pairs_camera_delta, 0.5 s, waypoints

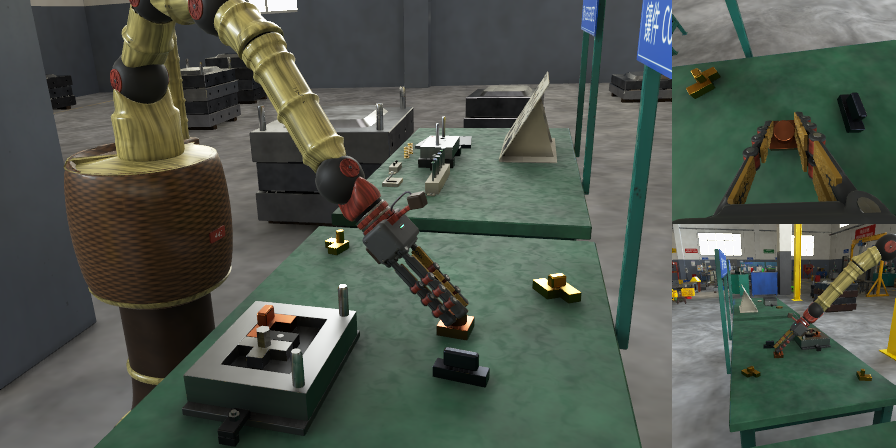R 192 131 977, 67 74 -6, -42 32 -85, 34. Camera 501, -5 -94 -33

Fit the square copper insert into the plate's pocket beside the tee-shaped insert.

position x=-4 y=-42 z=-17 rotation rx=-0.1 ry=+0.1 rz=+0.1 grip=-33
